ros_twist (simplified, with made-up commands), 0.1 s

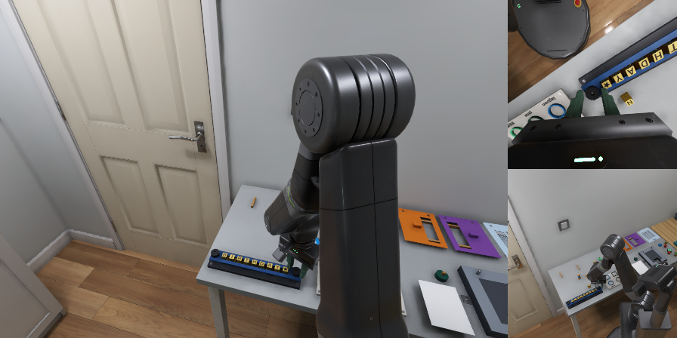R 290 282 852, 0 0 -100, -5 100 0, 33. Base. Camera -107 64 1506, 58 58 -57, 71 -71 0

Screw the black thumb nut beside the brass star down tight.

twist: {linear: {x: 0.000, y: 0.000, z: 0.000}, angular: {x: 0.00, y: 0.00, z: 2.11}}
gripper: {position: 0.033}
cmd_vel: {linear: {x: 0.000, y: 0.000}, angular: {z: 0.00}}
